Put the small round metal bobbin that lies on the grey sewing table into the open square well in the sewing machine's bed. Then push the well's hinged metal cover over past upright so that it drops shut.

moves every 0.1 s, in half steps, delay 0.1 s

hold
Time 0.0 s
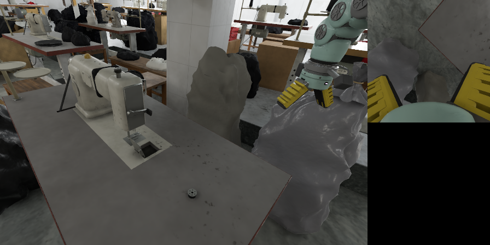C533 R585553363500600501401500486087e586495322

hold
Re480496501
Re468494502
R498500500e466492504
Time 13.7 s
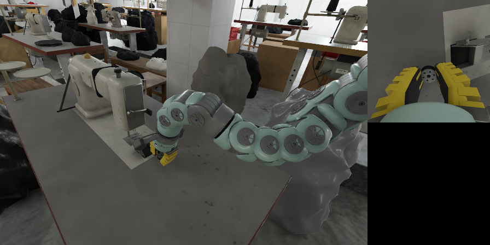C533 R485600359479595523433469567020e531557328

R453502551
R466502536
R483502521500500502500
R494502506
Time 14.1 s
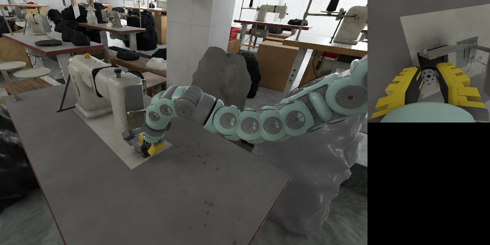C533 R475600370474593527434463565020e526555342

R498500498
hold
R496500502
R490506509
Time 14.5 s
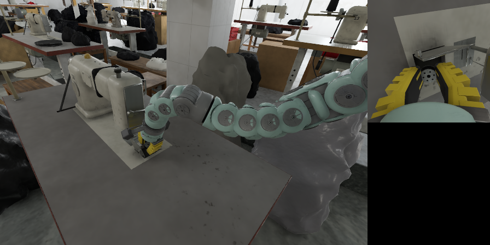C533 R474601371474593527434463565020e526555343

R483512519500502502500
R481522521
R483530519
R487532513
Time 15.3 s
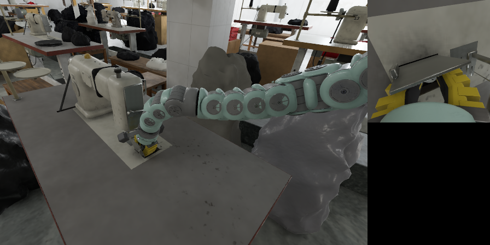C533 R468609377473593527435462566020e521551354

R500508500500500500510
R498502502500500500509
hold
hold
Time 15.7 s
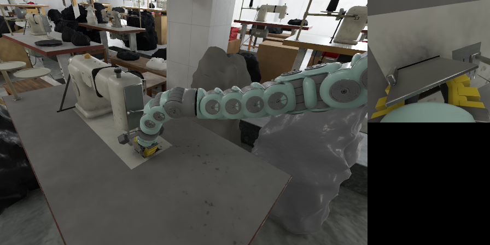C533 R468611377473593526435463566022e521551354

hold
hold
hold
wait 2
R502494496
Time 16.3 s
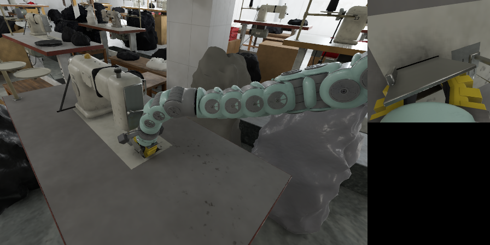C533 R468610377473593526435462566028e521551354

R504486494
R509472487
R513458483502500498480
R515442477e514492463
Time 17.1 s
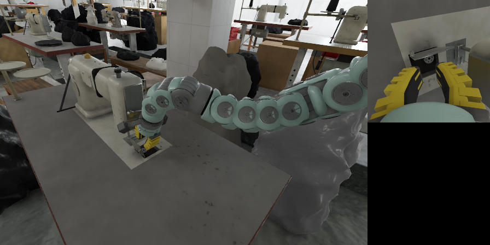C533 R472594370473592527435462566020e525550344

R456482456
R448508467
R453526477
R465538490e464492502
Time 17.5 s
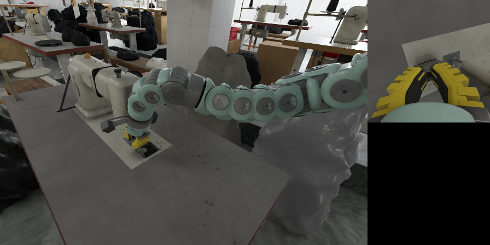C533 R464590361474593527434462565009e519542343

R482542499
R499538510
R511526519
R519512527
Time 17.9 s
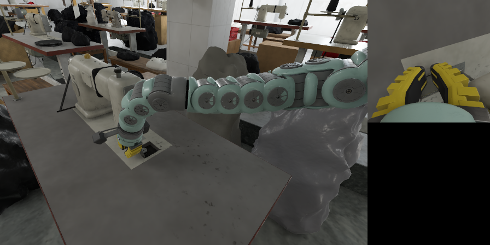C533 R459597361474593527434463566009e513541344

R526504529
R528504529
R530508532
R527512527
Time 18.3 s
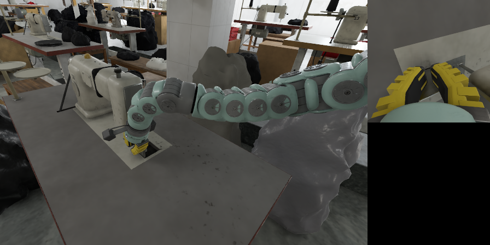C533 R464599366473593527435462566008e519548346

R523518525
R519522519
R515522513
R508520506
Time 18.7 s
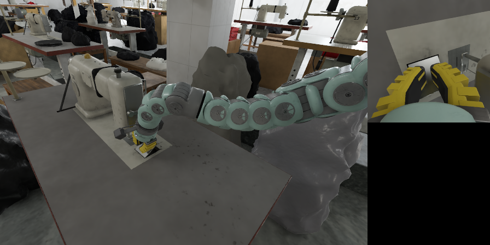C533 R469602372473593527435462566009e523553347

R504516504
R500512502
R500508500
hold
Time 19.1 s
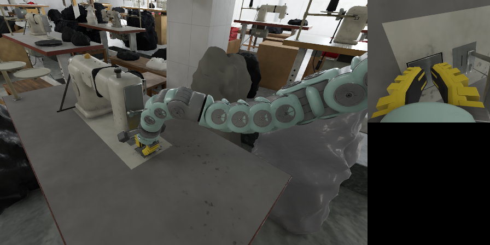C533 R470605373473593527435462566009e524555347

R502504498
hold
hold
R506486494
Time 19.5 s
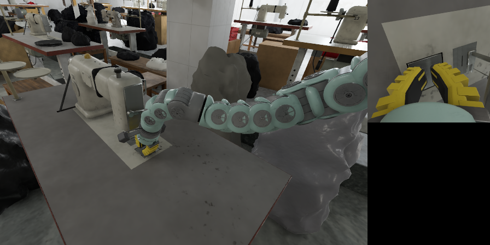C533 R470605373473593527435462566008e524555347

R511466487500500500540
R519450477498500498540
R530446466496500494540
R544448454491500490540
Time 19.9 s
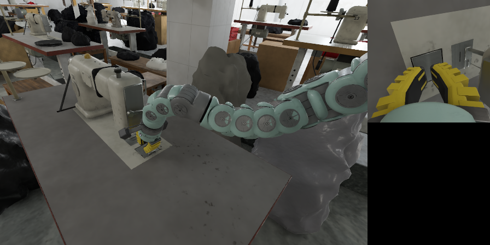C533 R473599370474593526435463566012e525555343

R553452447489500489540
R553464447487500487540
R548474453489502487540
R538480462491502488539
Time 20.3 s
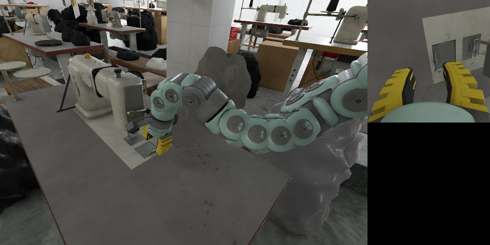C533 R483590360479596519432472568047e528552332

R530486468493500490500
R517492481e505478484
R506498494498500496500
hold
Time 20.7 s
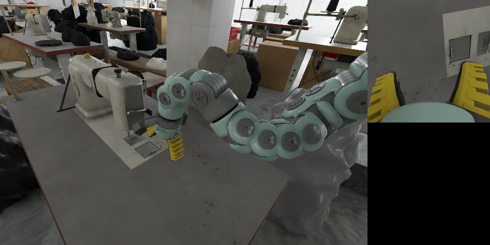C533 R489587354485598515431479570080e529550326

hold
hold
hold
hold
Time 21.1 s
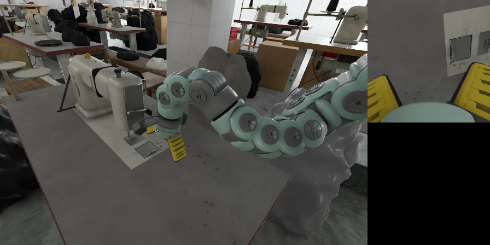C533 R489587354486598514431480570087e529549326

hold
hold
hold
hold
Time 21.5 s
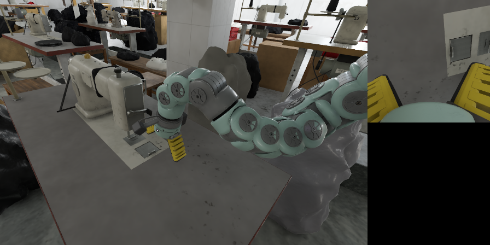C533 R489587354486598514431480570087e529549326

hold
hold
hold
hold
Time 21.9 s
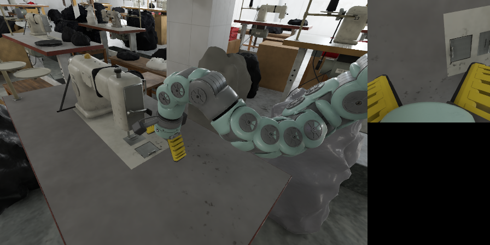C533 R489587354486598514431480570087e529549326

done
